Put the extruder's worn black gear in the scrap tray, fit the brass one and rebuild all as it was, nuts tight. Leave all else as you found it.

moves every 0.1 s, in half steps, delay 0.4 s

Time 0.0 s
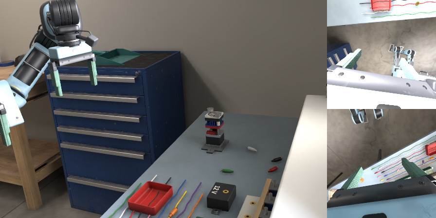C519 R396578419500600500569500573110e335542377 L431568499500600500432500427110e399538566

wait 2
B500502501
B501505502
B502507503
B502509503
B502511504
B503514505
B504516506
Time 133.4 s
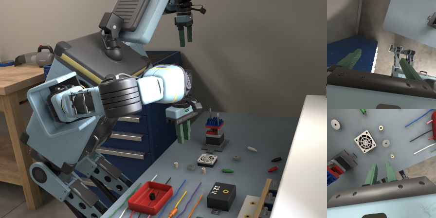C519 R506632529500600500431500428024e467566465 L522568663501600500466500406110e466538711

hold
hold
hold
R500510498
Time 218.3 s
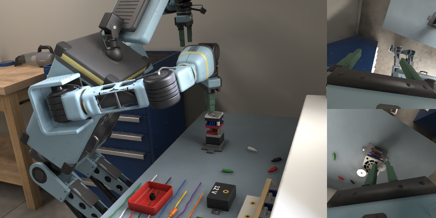C519 R536617568500600500488500599025e493574505 L522568663501600500466500406110e466538711

R500502498500618502500
R500502498500618500500
R500502498500618500500
R500502498500618502500e497480504
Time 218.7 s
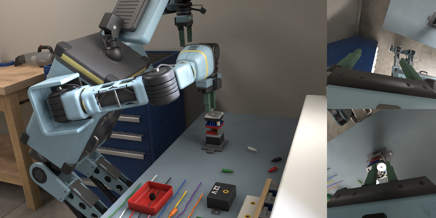C519 R536617568500600500569499573025e492572505 L522568663500600500466500406110e466538711

R500502498498618502500
R500502498498618502500
R498502500500618500500
R498502500500618500500
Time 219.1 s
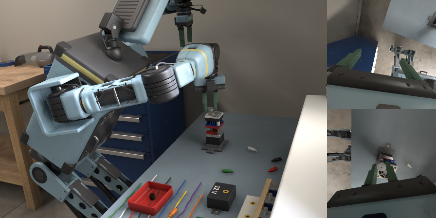C519 R536617568500600501600500492025e492570505 L522568663501600500466500406110e466538711

R498502500500618502500
R498502500500618502500
R498502500500618502500
R498502500500618502500
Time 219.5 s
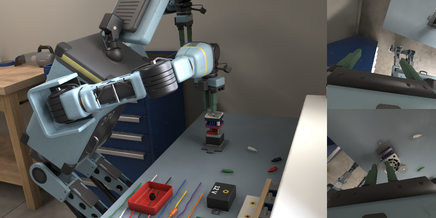C519 R536617568501600501556500417025e491566505 L522568663501600500466500406110e466538711

R498502500500618502500
R498502500500618502500
R498502500500618502500
R498502500500618502500
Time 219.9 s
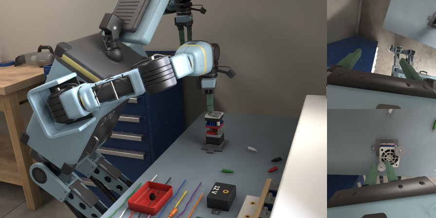C519 R536617568501600501470501405025e490563505 L522568663501600500466500406110e466538711

R498502500500616502500e494472511
R498502500500586502500
R498502500500538502500
hold
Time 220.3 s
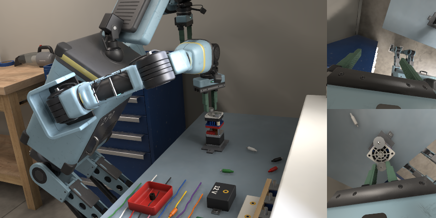C519 R536617568501600501407501464025e489559506 L522568663501600500466500406110e466538711

R500502500500500502500
hold
R500502500500500502510
R498502500500468500508
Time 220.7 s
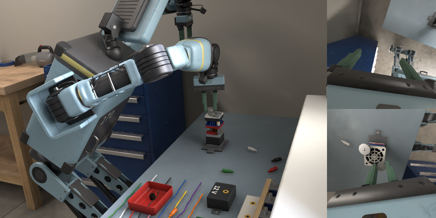C519 R536617568501600501401501513025e488555507 L522568663501600500466500406110e466538711

R498502500500420500500
R500498500500390500500
R502498500500384500500
R502500500500382500500
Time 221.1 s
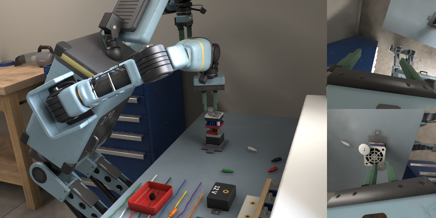C519 R536618568500600500401500511033e488555508 L522568663501600500466500406110e466538711

R500500500500382500500
R500500500502382500500
R500500500502382500500
R500500500500382498500
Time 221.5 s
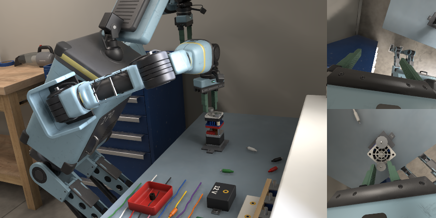C519 R536617568500600500424500435033e489560506 L522568663501600500466500406110e466538711

R500500500500382498500e504510501
R500500500500382500500
R500500500500384500500
R500500500502382500500
